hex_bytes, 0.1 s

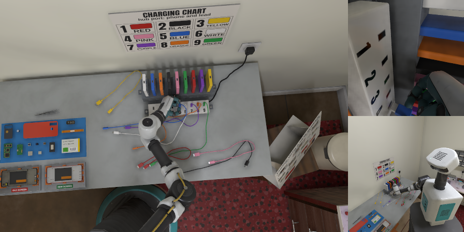R 21 1211 256, 82 57 8, -10 0 99, 4, tips 17 33 106, 18 60 109, 7 45 63, -10 43 56, -22 41 51. Base. Camera 2091, -1 99 17, 100 1 0

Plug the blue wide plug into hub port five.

800800800800800800FFF800800800800800800800800800800800800800800800800800800
